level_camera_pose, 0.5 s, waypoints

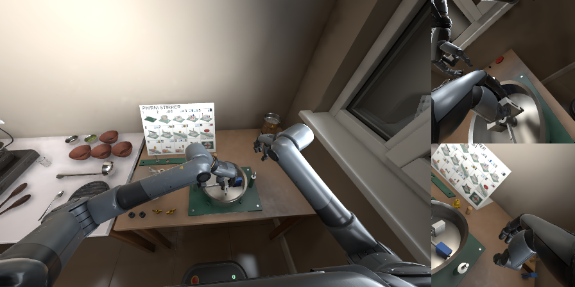R 203 496 415, 0 100 0, -24 0 97, 34, tips 17 22 124, 26 72 125, 6 72 125, -13 40 66. L 49 567 307, 4 100 -1, -98 4 -17, 10, tips 16 -31 124, 24 -56 125, 6 -57 124, -14 -42 57. Base. Head -4 46. Camera 698, 0 72 69, 100 0 0
R551624354500600500476500597034t500500500i500500500m500500500r500500500 L512642327504600499402504483010t500500500i500500500m500500500r500500500 B500500500 E500500

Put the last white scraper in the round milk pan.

R551624354499600501476499597034 L512645327503600499402503483000t502481494i499510496m500507496r500501500 B500500501
